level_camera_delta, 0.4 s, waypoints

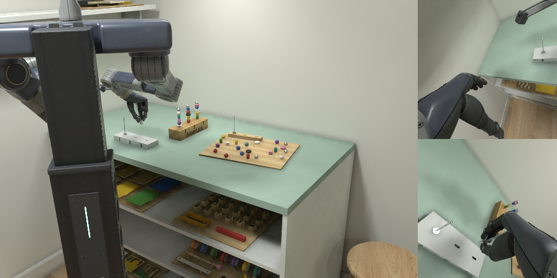R -325 566 1749, 19 97 -13, 58 0 82, 6, tips 14 35 124, 23 56 125, 6 57 125, -10 42 58, -22 41 52. L -642 465 1595, 0 100 0, 17 0 -99, 96, tips 15 12 123, 21 -106 124, 4 -106 125, -13 -107 122, -28 -104 102. Base. Camera 683, -1 36 93, 100 2 0

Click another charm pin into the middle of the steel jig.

R468532500499501498494t500507498i500498499m500496498r501499502l500500500 L500500500500500500500 B500500500
